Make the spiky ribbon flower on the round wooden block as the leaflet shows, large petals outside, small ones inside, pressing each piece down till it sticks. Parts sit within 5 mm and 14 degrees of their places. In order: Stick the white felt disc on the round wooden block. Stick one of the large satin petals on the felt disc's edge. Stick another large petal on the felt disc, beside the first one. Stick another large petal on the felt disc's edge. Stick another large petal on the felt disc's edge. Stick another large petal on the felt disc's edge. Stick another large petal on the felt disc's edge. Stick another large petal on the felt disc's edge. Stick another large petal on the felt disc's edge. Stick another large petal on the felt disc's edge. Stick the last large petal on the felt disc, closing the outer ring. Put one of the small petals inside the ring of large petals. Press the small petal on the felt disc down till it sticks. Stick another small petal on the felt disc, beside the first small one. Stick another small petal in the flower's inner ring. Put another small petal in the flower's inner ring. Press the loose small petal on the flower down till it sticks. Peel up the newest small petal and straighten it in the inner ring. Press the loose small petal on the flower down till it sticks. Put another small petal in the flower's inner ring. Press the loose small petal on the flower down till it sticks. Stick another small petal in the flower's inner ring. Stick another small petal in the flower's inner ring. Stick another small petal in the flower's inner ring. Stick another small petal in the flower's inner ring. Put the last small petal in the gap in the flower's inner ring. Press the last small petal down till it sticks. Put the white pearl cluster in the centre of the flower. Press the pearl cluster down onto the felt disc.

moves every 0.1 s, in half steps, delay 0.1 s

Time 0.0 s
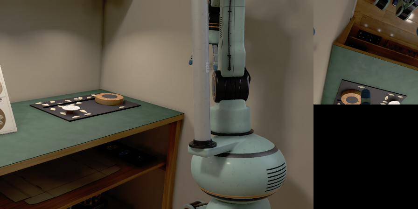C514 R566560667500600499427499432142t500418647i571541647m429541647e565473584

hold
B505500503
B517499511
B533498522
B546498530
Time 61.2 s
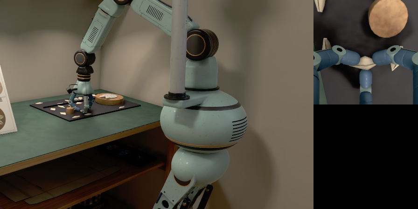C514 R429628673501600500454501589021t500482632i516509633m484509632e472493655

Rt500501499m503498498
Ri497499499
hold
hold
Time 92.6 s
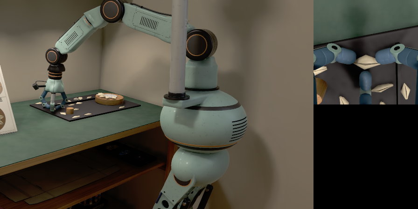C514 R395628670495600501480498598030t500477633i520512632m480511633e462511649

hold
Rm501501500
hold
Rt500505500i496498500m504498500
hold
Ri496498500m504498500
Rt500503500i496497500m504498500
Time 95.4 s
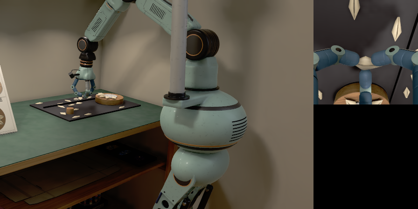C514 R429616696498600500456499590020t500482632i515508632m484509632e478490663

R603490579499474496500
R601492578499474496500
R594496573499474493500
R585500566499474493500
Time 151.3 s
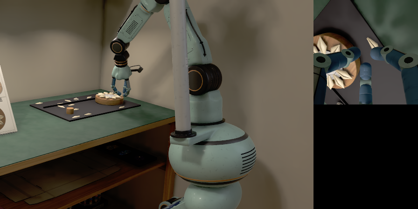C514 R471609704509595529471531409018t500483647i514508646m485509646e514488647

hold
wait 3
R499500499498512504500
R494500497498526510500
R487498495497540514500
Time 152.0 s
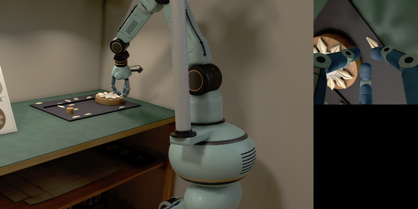C514 R471609703509596528462529412018t500483647i514508646m485509646e514488647

R479498490494554517500
R468500484491568520500
R458502479491576522500
R452500476490580521500
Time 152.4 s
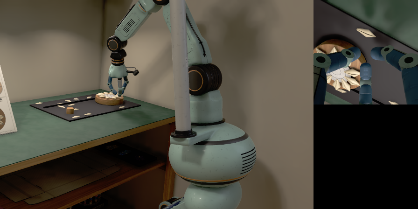C514 R465608700507598520427519435018t500483647i514508646m485509646e513489648

R451500475488582520500
R448500475487580518500
R447500473487580515500
R447500473486580511500
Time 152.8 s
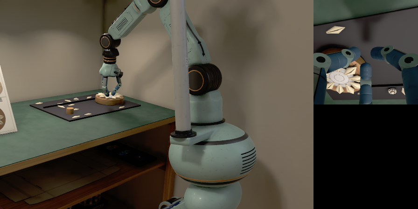C514 R452608694502600508400502497018t500483647i514508646m485509646e507493650

R447500473484582510500
R447500473483582508500
R447500473483580505500
R447502473482580504500
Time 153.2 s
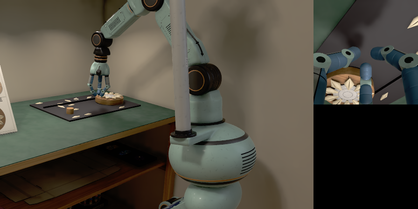C514 R441608687499600496417501555018t500483647i514508646m485509646e502497651

R447502473483580502500
R448500472482582498500
R450500473479582495500
R452500476479580495500
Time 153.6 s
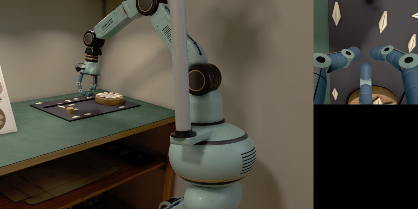C514 R429608681495599485464512592018t500483647i514508646m485509646e497502652

R454502478479580492500
R462500481478576491500
R471502484479566490500
R483500491485550493500
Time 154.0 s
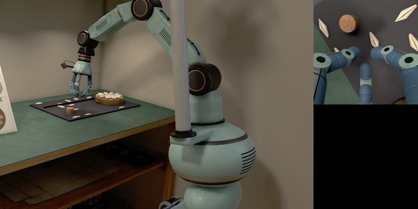C514 R421609676490596474520527594018t500483647i514508646m485509646e493507654

R492500497489534494500
R497500500494518497500
R500500500499506499500
hold
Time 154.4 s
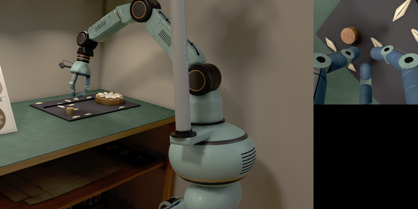C514 R419609676489595471536531588018t500483647i514508646m485509646e492508655

R500500500
R500504500
R500526500
R499548501
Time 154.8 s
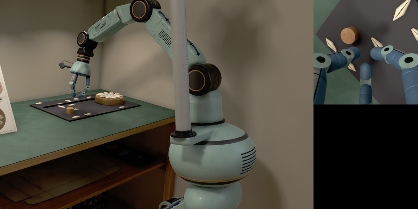C514 R419611676489595471536531588018t500483647i514508646m485509646e492509655

R500558503
R500554503
R501542501
R500528500
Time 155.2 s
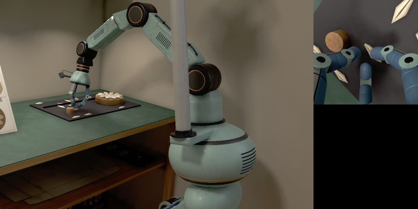C514 R419622676489595471536531588018t500483647i514508646m485509646e488514658

R500518500
R500512500
hold
R501506499500498500500
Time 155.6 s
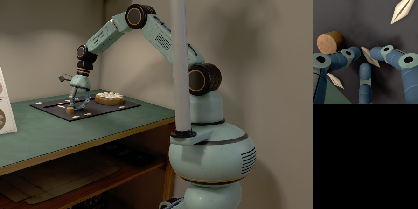C514 R419624676489595471536531588017t500483647i514507646m485508646e488515658

Rm500501501
R501504499500500500500i500502501
hold
R499506499m499502501
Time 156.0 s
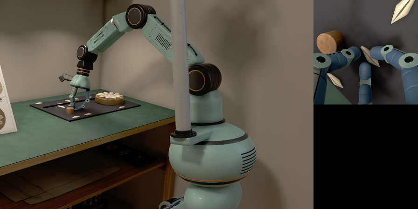C514 R419624676488595472535531588017t500483647i515507646m486507646e488515658

hold
Rt500506500i496499501m504499501
Rm504499501
Ri495498500
Rt500503498i495499498m504499498
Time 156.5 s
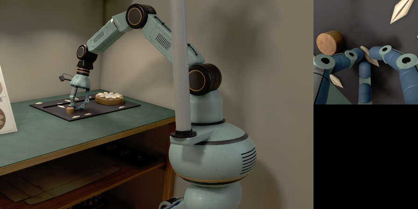C514 R419624677488595472535531588011t500488647i513506647m487506647e488515658

Rt500501499i496499499m504500499
Rm504500500
R500506497t500499501i497500500
Rm504500500
Ri496501500m504500500
Ri495501499m505500499
hold
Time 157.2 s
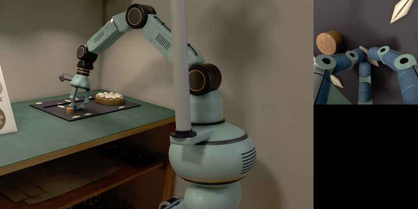C514 R420624677489595472535531588008t500489647i512505647m489505647e488515658

R499506496m505501499
R500498497i494501498
R500488497m506501499
R504480504m505500498
R512472516499506499500i494500498
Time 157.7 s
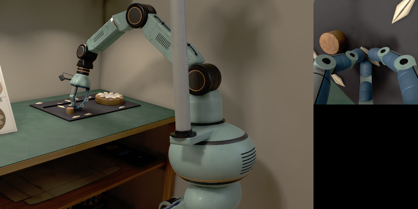C514 R420622677489595471535531588008t500489647i511506647m490507648e489514657

R523470533496520490500
R537470548492536480500i494499497
R548470562491550473500m506498497
R555472572492556469500i493499497
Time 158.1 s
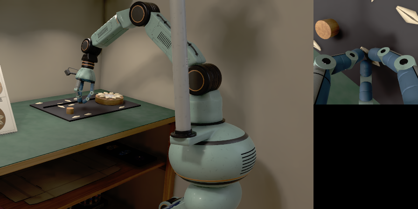C514 R428615686494595469560528575008t500489647i511506647m489506648e493512661

R559476576492558466500i493499497
R559480576494560464500
R559482576495562463500m507498496
R559484576497562462500i493498497
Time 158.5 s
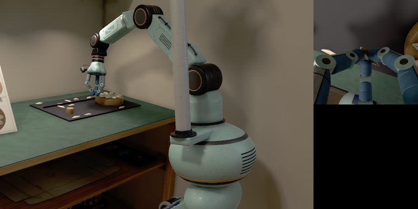C514 R441610703504594465592511538008t500489647i511506647m489506647e496517670

R559490574500562462500
R556494571501562460500i492498496
R549496563502560462500
R540502553504554463500
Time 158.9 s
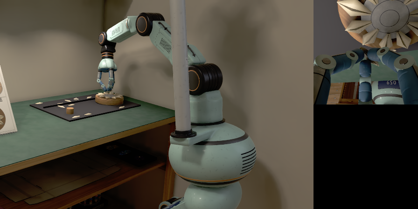C514 R453608719513591462598482492007t500489647i511505647m489505647e498526679

R526506533504540472500m508499496
R512510516503528480500i492499496
R504506504502514490500
Ri491499496
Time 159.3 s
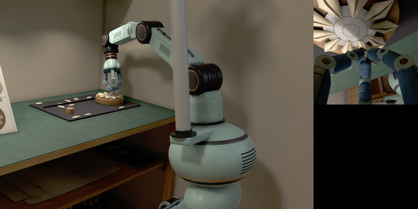C514 R457609723519590460590468470007t500489647i511505647m489505647e498532683

R500500500m509499496
hold
R499502501501502499500
R496510501503506497500i491500496
R491518503506508494500i490500496m510500496
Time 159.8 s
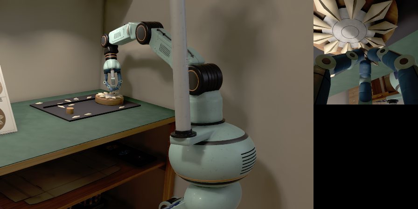C514 R457610724519590460589467468007t500489647i510505647m489505647e497533683

R493520501
R497518500501502499500
R501514501
R501512501
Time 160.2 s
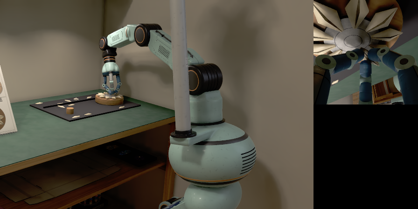C514 R456614724520590462587466465008t500489647i510506647m489506647e497535683

R500508500m511499496
R500506500i489499496
hold
R500504500i490498496m512498495
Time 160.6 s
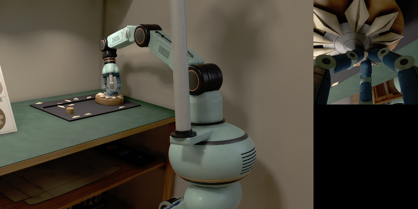C514 R456615724520590462587466465008t500489647i509507647m488507648e496536683

Ri491497496m513497494
hold
R500500500
Ri491496496m514497493
hold
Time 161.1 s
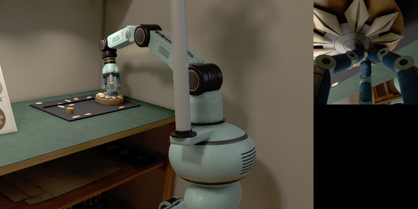C514 R456615724520590462587466465008t500489647i509507647m489506648e496536683

Ri491496495m514496493
Rm514496493
hold
hold
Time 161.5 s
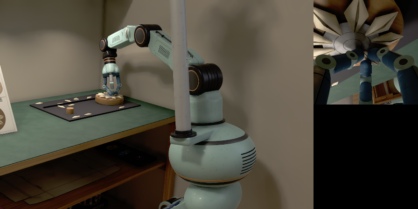C514 R456615724520590462587466465008t500489647i510506647m490506647e497536683

Rm514496493
Rt500499500m513497493
R500502500499500499500t500498500i492498495m512497493
R500504500497500497500m512497492
R499506501496500496500
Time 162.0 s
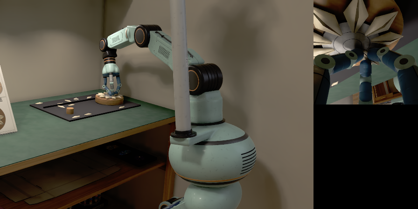C514 R456615724521590461587465465009t500487647i511506646m490506647e496537683

R499506501494500494500i492499495m511498493
R497504503493500493500t500498500i494500496m510499493
R499504501493500490500t500497500m509499494
R500504500495500491500t500496501i494500497
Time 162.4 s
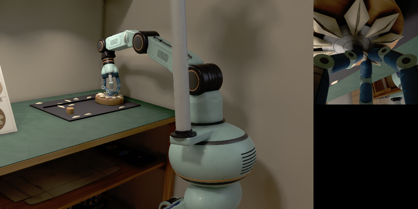C514 R456615724526587457585459467009t500487646i511506645m490507645e494546685

Rt500496501i494501497m508499495
Rm507499496
Rt500495502i495501498m507499497
Rt500493502i497502499m504500498
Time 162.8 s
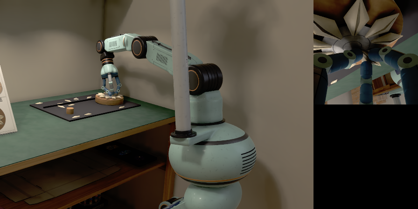C514 R456615724527586456584457467010t500487645i512506645m490507644e494549686

Rt500492502i498503499m503501498
Rt500491502m502501498
R500502500t500488503i501504500m499502500
R500498500t500488503i502503500m498501500
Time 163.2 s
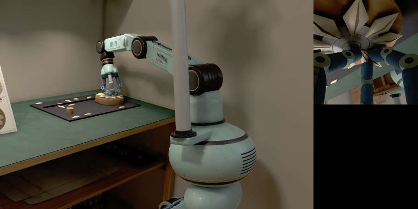C514 R456615724527586456584457467013t500485645i512509645m489509644e494549686

R499494501t500488504i503503501m496501501
R497488503t500490503i503501501m495501501
R496478501i503499501m495501502
R496466498t500498501
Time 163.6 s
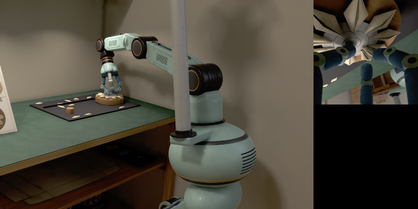C514 R455612724527586456584457467027t500473648i515511646m485510645e494550686

R493462496t500505499i502499501
R490464493t500507499m499500501
R492476494
Rt500503499
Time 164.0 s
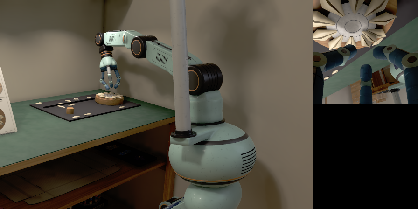C514 R454605723527586456584457467025t500479647i517510647m483510647e493549685

hold
R501500499
hold
hold
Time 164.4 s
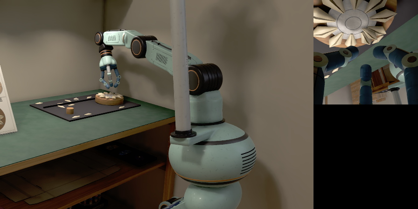C514 R454604723527586456584457468025t500480647i517510647m483510647e493548685

Rt500499500i501500500m499500500
R501502499504500496500t500490500i509505500m491505500
R507506496512498489500
R517512492519496479500i507504500m493504500
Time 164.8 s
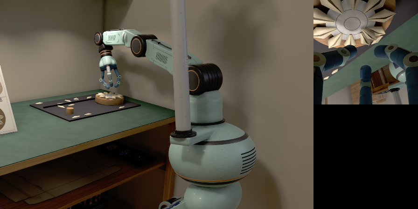C514 R454605723531586459583455466038t500472647i523513647m477513647e493545684

R524514491525496474500
R520512492522496476500
R513508496517498483500
R507504499510498490500
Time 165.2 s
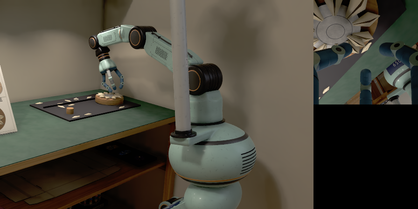C514 R459608722545585472576448461044t500470647i526515647m474515647e491538679

hold
hold
hold
R504496496503500506500t500505500i496497500m505497500
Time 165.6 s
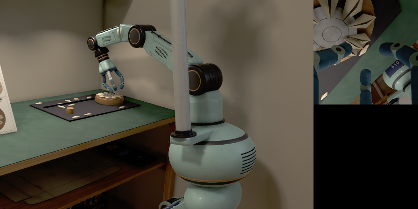C514 R460608722547585475575447460045t500470647i526515647m474515647e490536678

R512492492505498511500
R526486481509498519500t500505500i495497500m505497500
R538486470512498524500t500505500i495498500m504498500
R545498466513496529500t500509497i489494496m511494496
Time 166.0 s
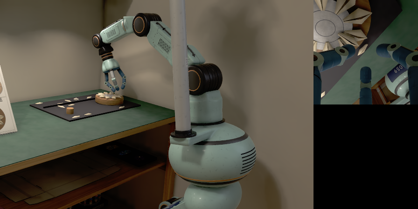C514 R463607719538590480580457459034t500475647i522512647m479512647e495524674

R543514467515494527500t500501499i498499499m502499499
R529524478511496520500t500499500i501500500m499500500
R513526490
R501528499501500504500i502501501m498501501
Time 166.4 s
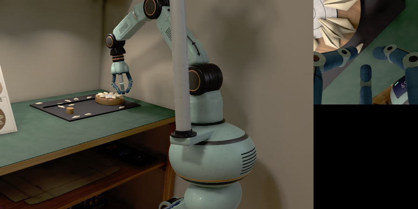C514 R471611713523597489587475458027t500478646i518510646m482510646e505504665

R499528501
R497518503500500500500
R496508504
R494504503
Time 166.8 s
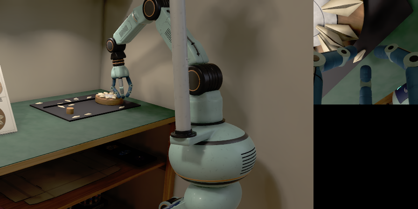C514 R470615714522597489587476458028t500478646i519511646m481511646e504506667

R494502503
hold
R497500503
hold
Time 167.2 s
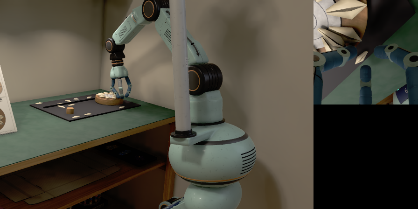C514 R469615714522597489587476458028t500478646i519511646m481511646e504506667

hold
hold
hold
hold
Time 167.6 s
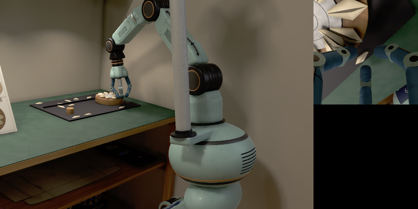C514 R469615714522597489587476458028t500478646i519511646m481511646e504507667

hold
hold
hold
hold
